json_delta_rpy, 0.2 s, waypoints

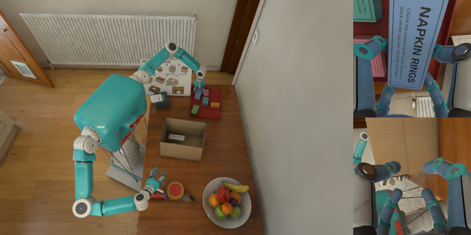R 425 -181 910, 1 94 -34, -70 -24 -67, 44, tips 0 -29 124, 29 0 123, 0 28 123, -29 0 124. L 355 622 809, 0 -2 -100, -41 -91 2, 47, tips 0 31 121, 37 0 123, 0 -29 121, -23 0 119. Base. Camera 682 -514 2129, -23 50 -83, 90 44 1

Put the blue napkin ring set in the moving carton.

{"right": {"position": {"x": -0.6, "y": -0.6, "z": 0.2}, "rotation": {"roll": 0.0, "pitch": -0.1, "yaw": 0.0}, "thumb": {"thumb_x": 0.0, "thumb_y": -0.5, "thumb_z": -0.3}, "index": {"index_x": 0.1, "index_y": 0.0, "index_z": 0.0}, "middle": {"middle_x": 0.0, "middle_y": 0.4, "middle_z": 0.5}, "ring": {"ring_x": -0.2, "ring_y": 0.0, "ring_z": -0.2}}, "left": {"position": {"x": 4.9, "y": -32.7, "z": 52.0}, "rotation": {"roll": -0.1, "pitch": 0.2, "yaw": 5.3}, "grip": 0.25, "thumb": {"thumb_x": 0.0, "thumb_y": -17.8, "thumb_z": -6.7}, "index": {"index_x": -34.5, "index_y": 0.0, "index_z": -14.0}, "middle": {"middle_x": 3.0, "middle_y": 24.5, "middle_z": -10.5}, "ring": {"ring_x": 13.5, "ring_y": 0.0, "ring_z": -5.0}}}
